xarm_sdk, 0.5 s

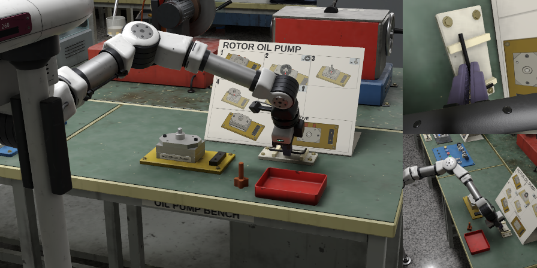R 839 -338 883, 49 12 -87, 86 10 50, 4. Base. Camera -720 -910 1552, 83 44 -35, 46 -89 -2
arm.set_servo_cartesian([839.0, -338.1, 883.0, 150.1, -3.1, 98.2])
arm.set_gripper_position(33)
base.move(0.0, 0.0, 0.0)

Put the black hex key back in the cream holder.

arm.set_servo_cartesian([838.9, -337.1, 883.0, 150.1, -3.0, 98.2])
arm.set_gripper_position(149)
base.move(0.0, -0.1, 0.0)
